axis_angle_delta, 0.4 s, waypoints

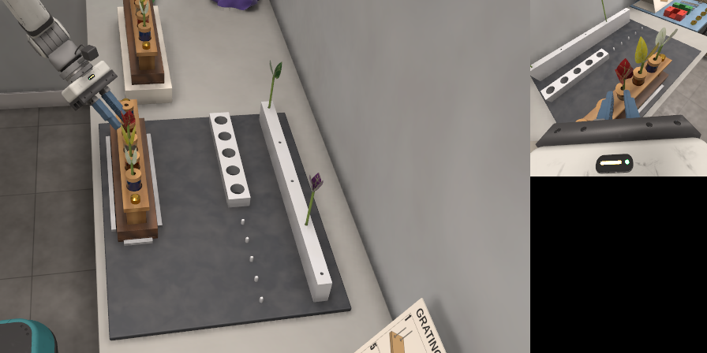R 487 154 173, 59 -49 -64, -65 -76 -2, 18. Base. Camera 480 -999 1154, 21 68 -70, 98 -20 9

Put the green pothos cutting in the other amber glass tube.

position: 13.3 8.1 0.2; rotation: -0.02 0.02 1.00 11.8; gripper: 2.2
